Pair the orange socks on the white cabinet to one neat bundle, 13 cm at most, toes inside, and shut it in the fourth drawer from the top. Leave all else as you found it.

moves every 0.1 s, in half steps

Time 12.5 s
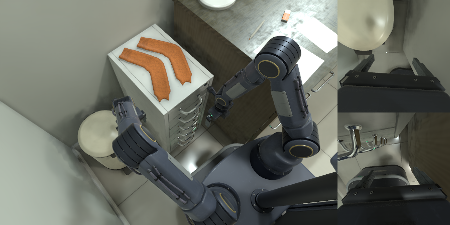C566 R551766359500600500579500562110e570632346 L452760343500600500578500562110e475648290

R500498500500500500460 L500498500500500500460
R500490500500500500460 L501492498500500500460
R500478500500500500460 L501480498500500500460
R501458498500500500460 L503462500
R501436498500500500460 L502444501
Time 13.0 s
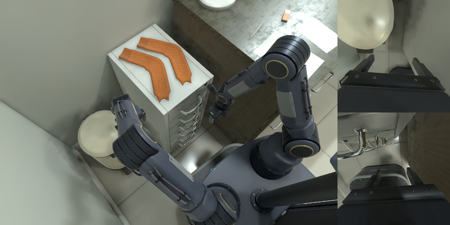C566 R551759359500600500579500562070e573629343 L452754343500600500578500562110e476646288

R500414500500500500469 L500424500
R497402500 L501412498
R489398501502500501500 L501406498502502501500
R477400502 L500404500502506501460
R463406503503502503500 L499406502504514501460
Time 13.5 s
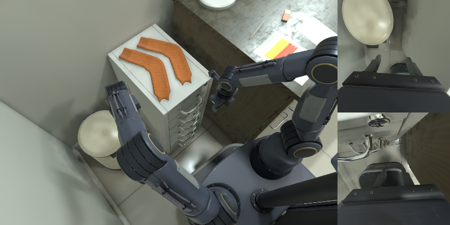C566 R549736359499600501579500562042e594618332 L452732343499600501580500560072e482637280

R448414506507502504500 L500410503509520502471
R441418508509502505500 L500412503512526505500
R438420509509502508500 L502412504513530506500
R437420507511502509500 L505414507515532504500
R435422509511502509500 L511418509515534504500
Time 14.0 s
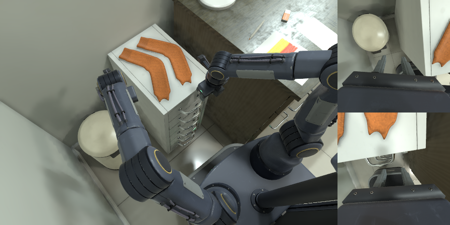C566 R531711362493599510580500560042e599616327 L453706345497599514593497536043e486629269

R435422509512502507500 L519426518516534506500
R435420509512504507500 L531432528516534506500
R441426506509504508500 L540442533513532506500
R451436506508502506500 L542452534512528505500
R462452505506500505500 L534466528510522503500
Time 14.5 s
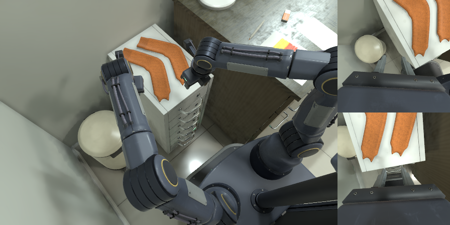C566 R516692364487597518581500558042e594616324 L462691353499596527600499507043e489626264

R473468504505500504500 L523478519506514502500
R487482503 L514486511504508501500
R497492500
R500498500502500501500 L503498500
hold
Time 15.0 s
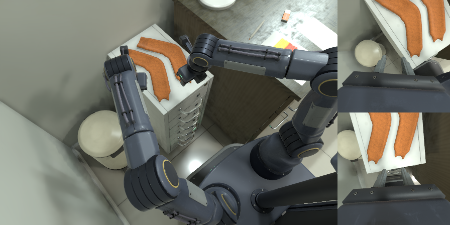C566 R513689364486597520581500558042e593617324 L464688355500595530600500502043e490626264

hold
hold
hold
R503496500 L501496498
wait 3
B500501498
